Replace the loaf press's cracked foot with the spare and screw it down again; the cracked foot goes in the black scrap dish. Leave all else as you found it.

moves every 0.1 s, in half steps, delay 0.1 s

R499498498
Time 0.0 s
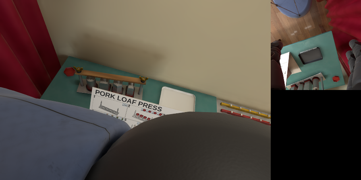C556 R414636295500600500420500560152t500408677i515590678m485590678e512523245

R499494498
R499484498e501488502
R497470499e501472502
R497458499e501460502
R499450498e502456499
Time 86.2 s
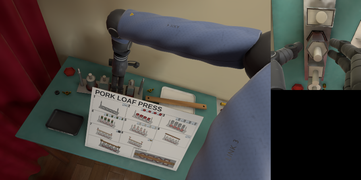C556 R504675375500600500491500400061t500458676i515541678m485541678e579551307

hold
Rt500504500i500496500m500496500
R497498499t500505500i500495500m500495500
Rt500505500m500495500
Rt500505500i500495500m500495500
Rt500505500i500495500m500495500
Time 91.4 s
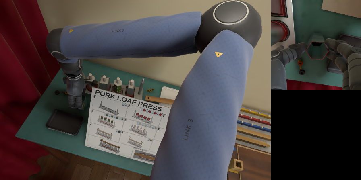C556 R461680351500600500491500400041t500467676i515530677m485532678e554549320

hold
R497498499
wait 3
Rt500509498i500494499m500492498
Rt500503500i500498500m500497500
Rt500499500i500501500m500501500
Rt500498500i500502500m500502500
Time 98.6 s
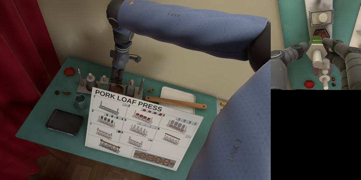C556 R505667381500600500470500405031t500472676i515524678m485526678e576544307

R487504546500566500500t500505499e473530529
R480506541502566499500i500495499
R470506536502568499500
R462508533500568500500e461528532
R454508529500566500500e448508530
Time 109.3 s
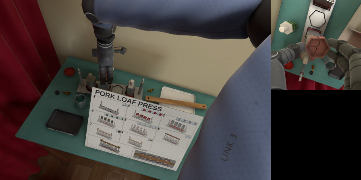C556 R483656371501600500525500403051t500463676i515535678m485538678e561528307

R399488452501444502500e443478514
R408504440500444500500
R416522430500444500500
R425538425498446501500
R433546423498448501500
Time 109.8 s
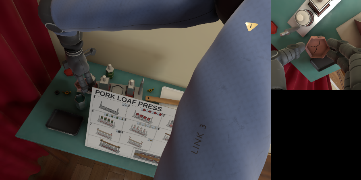C556 R460659355501600500570500428051t500463676i515535678m485538678e546524311

R443550417499450503500e467512519
R451548410499452503500
R458544406500452500500
R463546406500454500500
R472554426498466501500
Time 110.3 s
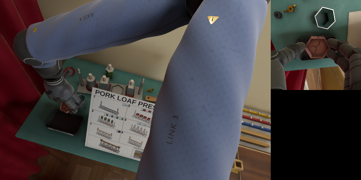C556 R448671335501600501593500462051t500463676i515535678m485538678e538525314

R482562453498480501500e478538526
R491558480498490501500e483538523
R495546491
R498524497500500500500
R499506498
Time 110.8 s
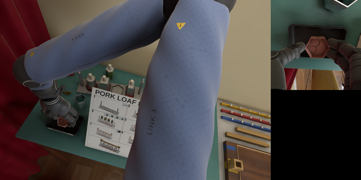C556 R445686326500600500597500475051t500463676i515535678m485538678e532534321

hold
hold
R510498501
R521498504
R515498503
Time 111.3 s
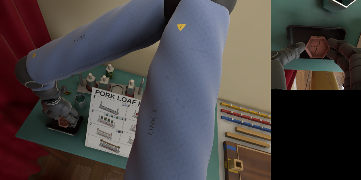C556 R447686326500600500597500475051t500463676i515535678m485538678e533534321

hold
R496498498
hold
hold
R499502498
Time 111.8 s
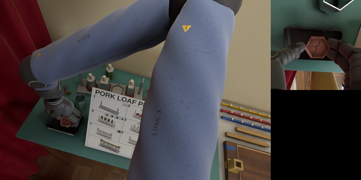C556 R448686327500600500597500475051t500463676i515535678m485538678e535534320

R499506498
R497508499
R497508499
R497508499
R499508498
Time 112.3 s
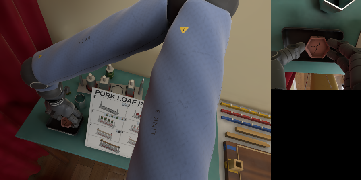C556 R448688327500600500597500475051t500463676i515535678m485538678e534536321

R499508498
R497508499
R497508499
R498508497
R498508497
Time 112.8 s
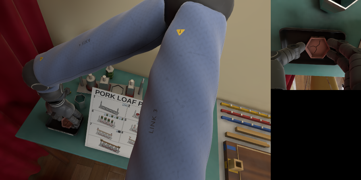C556 R448691327500600500597500475051t500463676i515535678m485538678e534538322

R499508498
R499498498
hold
R497498499
hold
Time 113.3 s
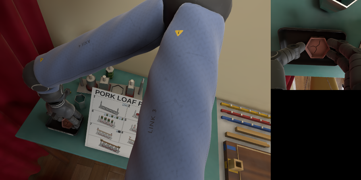C556 R448691327500600500597500475051t500463676i515535678m485538678e534539322

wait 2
Rt500509498m500493499
Rt500504500i500497500m500497500
Rt500499500i500501500m500501500
Rt500498500i500502500m500502500
Rt500497500i500503500m500503500
Ri500503500
Rm500502500
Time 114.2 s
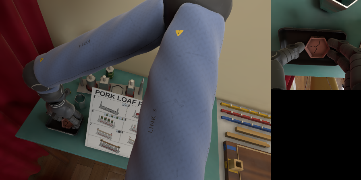C556 R448691327500600500597500475055t500461677i515537678m485540678e534539322

hold
Ri500502500
R497482499t500494500i500508500m500506500
R497460499i500510500
R480452518500504500500i500506500m500503500
R457462545500510500500t500497500i500501500
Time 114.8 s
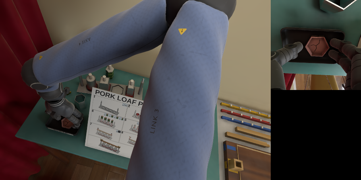C556 R448686327500600500597500475069t500455677i515546678m485546678e534535321

R438478570500516500500
R431492581500518500500e441514518
R436500590502520499500e439518519
R446500595502520499500e446524519
R458500600503520501500e455530519
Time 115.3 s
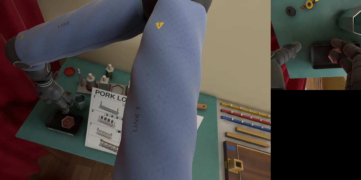C556 R432683348500600499592499460070t500453677i515546678m485546678e520538325

R467500604503522501500e459530517
R480502606503522501500e463532516
R490500607503522501500e467532514
R506502607503520501500
R519504606502520499500
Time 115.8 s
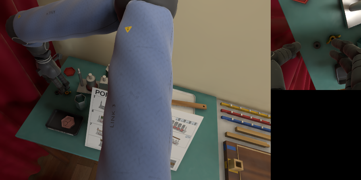C556 R427684376500600499582500443070t500453677i515546678m485546678e510546328

R528502601502518499500
R529504592503516501500
R526502573503514501500
R519500554502510499500
R511500531502506499500
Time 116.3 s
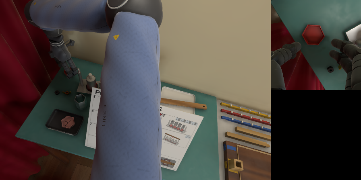C556 R433685400500600499573500431070t500453677i515546678m485546678e507553331

hold
hold
hold
hold
R497502499
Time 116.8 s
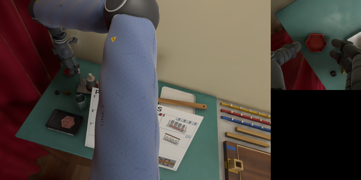C556 R435685403500600500572500430070t500453677i515546678m485546678e507553331

R496506500502498499500
R496510500502496499500
R497510499
R499508498
R499508498
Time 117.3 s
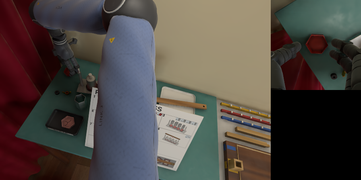C556 R434687403500600500573500431070t500453677i515546678m485546678e506554331

R496510498
R496510498
R498510497
R499510498
R499510498
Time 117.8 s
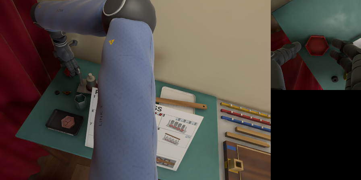C556 R434690403500600500573500431070t500453677i515546678m485546678e506556332

R497508499
R496508498
R498508497
R499498498
Rm500501501
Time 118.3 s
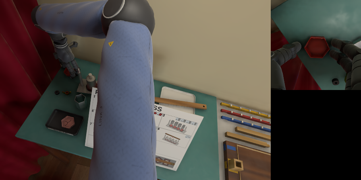C556 R434692403501600500573500431070t500453677i515545678m485545677e505558332

hold
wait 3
Rt500504500i500496500m500496500
Rt500505500i500495500m500495500
Rt500505500
Rt500505500i500495500m500495500
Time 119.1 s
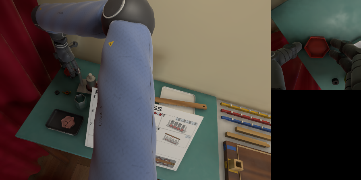C556 R434692403500600500573500431064t500456677i515542678m485543678e505558332

Rt500505500i500495500m500495500
Rt500505500i500495500m500495500
Rt500505500i500495500m500495500
Rt500505500i500495500m500495500
Rt500502500i500499500m500499500
Rt500505498i500497499m500496499
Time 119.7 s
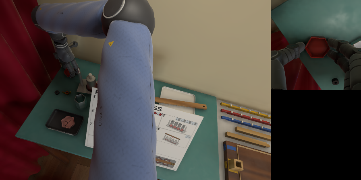C556 R434692403500600500573500431053t500462677i515536678m485539678e505558332

Rt500509498i500494499m500493499
Rt500510497i500493498m500492498
Rt500510498i500492499m500491499
hold
hold
